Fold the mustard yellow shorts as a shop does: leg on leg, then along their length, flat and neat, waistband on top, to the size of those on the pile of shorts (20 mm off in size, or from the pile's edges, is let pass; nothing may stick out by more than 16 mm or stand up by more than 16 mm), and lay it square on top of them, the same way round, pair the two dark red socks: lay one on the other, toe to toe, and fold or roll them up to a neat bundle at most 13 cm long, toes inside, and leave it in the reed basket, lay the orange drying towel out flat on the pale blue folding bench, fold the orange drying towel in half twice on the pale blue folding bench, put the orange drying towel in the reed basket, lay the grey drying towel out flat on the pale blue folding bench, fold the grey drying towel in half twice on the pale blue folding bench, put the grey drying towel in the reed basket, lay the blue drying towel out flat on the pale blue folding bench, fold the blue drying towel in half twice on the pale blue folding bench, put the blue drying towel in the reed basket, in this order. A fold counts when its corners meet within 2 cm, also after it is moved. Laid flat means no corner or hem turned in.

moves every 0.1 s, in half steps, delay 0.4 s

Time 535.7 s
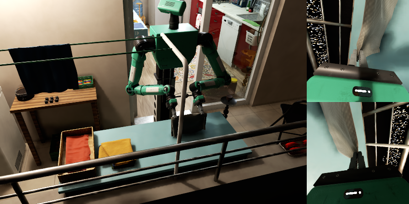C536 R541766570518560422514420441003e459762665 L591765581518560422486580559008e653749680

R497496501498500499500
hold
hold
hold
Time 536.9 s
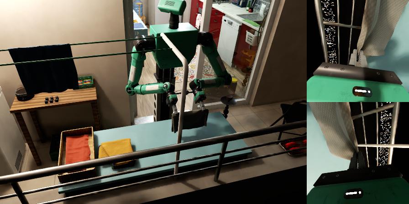C536 R541755567520550416512413451003e459760664 L592755579520550416489586549008e654747679

L499498502
hold
hold
hold
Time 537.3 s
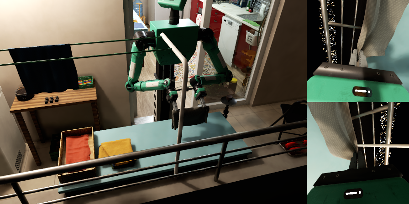C536 R542749567520550416512413451003e459754664 L592748579520550416489586549008e654740679

hold
hold
hold
hold
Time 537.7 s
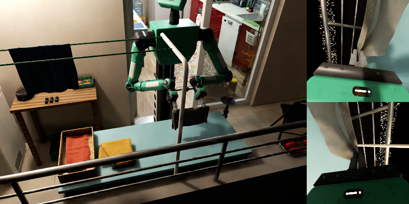C536 R542749567520550416512413451003e459754664 L592748579520550416489586549008e654740679

B501495495
B503484484
B506471470
B508458458
B510449448
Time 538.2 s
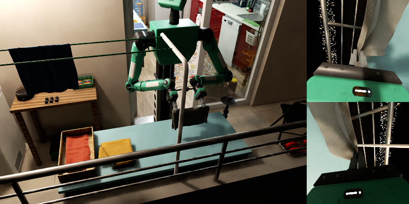C536 R541749567520550416512413451003e458754664 L592748578520550416489586549008e653740678

B510443443
B510442441
B510445444
B509451449
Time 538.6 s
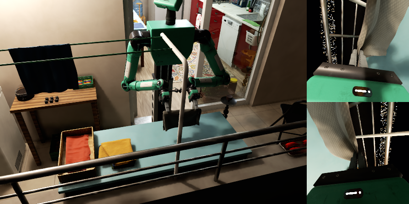C536 R521749562513550414508413450003e446754666 L572748570513550414493586550008e641740664

B507459458
L504498502499500502500 B505472471
B503485484
B503493491
